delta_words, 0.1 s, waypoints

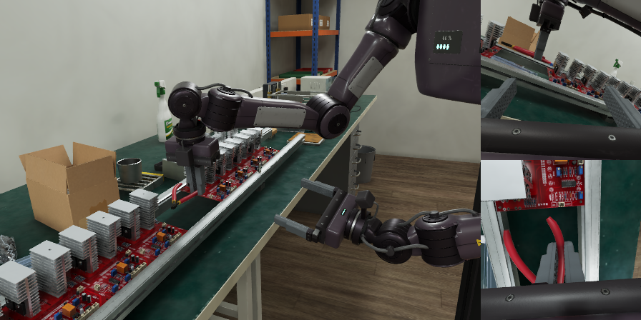R -110 323 799, 3 99 12, 92 2 -39, 8. L 101 331 726, -83 -17 53, 56 -34 76, 110. Camera 428, -1 31 95, 100 4 0

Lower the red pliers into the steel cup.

R left 5 up 40 tipnear 1 ccw 7 tipleft 7 close 8 L left 1 tipaway 0
